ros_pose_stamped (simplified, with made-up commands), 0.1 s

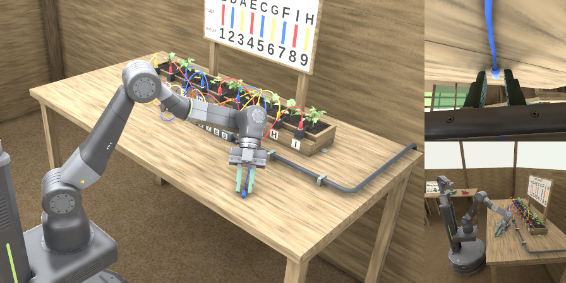R 432 -419 20, -57 -41 -71, 59 -81 0, 24. Base. Camera -504 -1162 866, 63 59 -50, 70 -71 4
pose: {position: {x: 0.4325, y: -0.4188, z: 0.0198}, orientation: {x: 0.879, y: 0.285, z: -0.365, w: 0.117}}
gripper: {position: 0.0239}
base: {forward: 0.0000, left: 0.0000, turn_left: 0.000}

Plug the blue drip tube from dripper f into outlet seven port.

pose: {position: {x: 0.4315, y: -0.4192, z: 0.0182}, orientation: {x: 0.879, y: 0.285, z: -0.364, w: 0.118}}
base: {forward: 0.0000, left: -0.0001, turn_left: 0.000}
